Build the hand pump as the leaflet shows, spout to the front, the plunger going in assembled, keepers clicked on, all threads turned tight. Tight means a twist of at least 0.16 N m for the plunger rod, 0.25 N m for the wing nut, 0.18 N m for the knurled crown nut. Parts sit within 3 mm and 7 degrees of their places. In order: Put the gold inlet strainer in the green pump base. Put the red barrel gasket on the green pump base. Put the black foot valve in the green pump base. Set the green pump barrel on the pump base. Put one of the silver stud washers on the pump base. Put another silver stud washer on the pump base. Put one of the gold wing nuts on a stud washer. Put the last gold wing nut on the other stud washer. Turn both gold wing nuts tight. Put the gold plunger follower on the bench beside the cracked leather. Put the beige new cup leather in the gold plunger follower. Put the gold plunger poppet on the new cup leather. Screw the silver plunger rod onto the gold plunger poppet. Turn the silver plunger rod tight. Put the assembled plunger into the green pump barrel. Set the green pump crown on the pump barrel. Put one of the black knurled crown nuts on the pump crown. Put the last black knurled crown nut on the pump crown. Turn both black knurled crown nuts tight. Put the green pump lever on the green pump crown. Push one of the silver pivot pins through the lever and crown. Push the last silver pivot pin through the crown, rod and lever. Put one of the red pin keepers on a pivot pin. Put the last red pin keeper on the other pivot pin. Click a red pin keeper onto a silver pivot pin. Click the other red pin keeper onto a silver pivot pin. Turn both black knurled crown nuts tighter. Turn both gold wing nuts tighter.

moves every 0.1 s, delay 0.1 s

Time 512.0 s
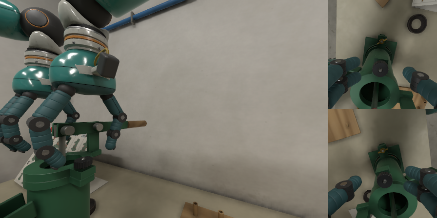C500 R471516297499600500440500420067t500458646i512544646m488542646e536450262 L436516315501600499531500595067t500541645i512458647m488457646e371454275 E525500

R511525485504491505500t500478500i500518501m500520501 L482516505497516498500t500525500i500477500m500480501
R505530485504489505500t500485500i500512500m500513500 L485520502496518497500t500517499i500485499
R503532486505489505500i500508499m500509499 L488521500496519496500m500491500
R501532488505489505500t500497499m500505499 L490522499497519496500m500497500
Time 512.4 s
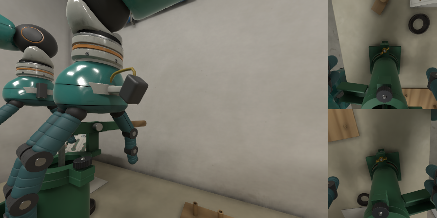C500 R476527290491599506452501412125t500427646i512570647m488570647e551453263 L426522317505600493554503584126t500575645i512427647m488428647e369453270 E525500

R500532488505489504500 L491522499497518496500t500500501
R499533488505490504500t500498500 L492521500497518496500t500499500
R498533489506490504500i500501500 L492521499497519495500
R497533490506490504500 L492522499498518495500
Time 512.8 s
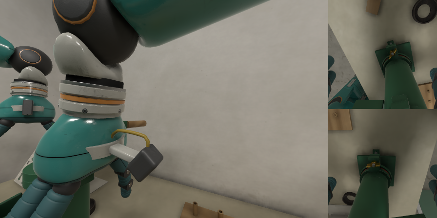C500 R476540285484598511465505406126t500425645i512573646m488574646e554458264 L423531317508599487573502568126t500576646i512426646m488426647e369454270 E525500

R496533491506491504500 L492522499498518495500
R493532494505492503500 L492523498498518494500
R490530498504494502500 L493523498498518494500
R487525502502496501500 L493523498498518494500
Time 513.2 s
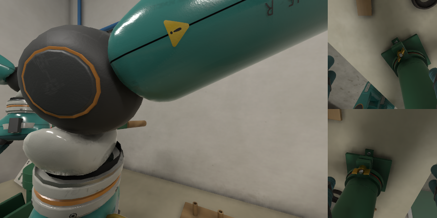C500 R473554281477596517478512403126t500424646i512574646m488574646e554466266 L420541316512597481589497545126t500575645i512426646m488426647e369456272 E525500

R487518505 L495525498498518494500
R492509504 L500527496499516494500
L504528494499513494500
L509523493500508497500
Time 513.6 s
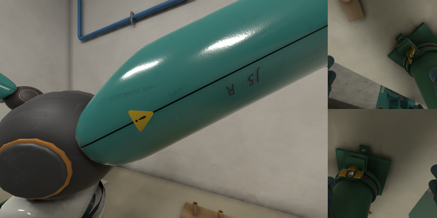C500 R468562282475595517481513403126t500424646i512574646m488574646e549473267 L418554314516595475598488518126t500575645i512426646m488426647e371461277 E525500

L512517493
L508509496500500500500
hold
hold
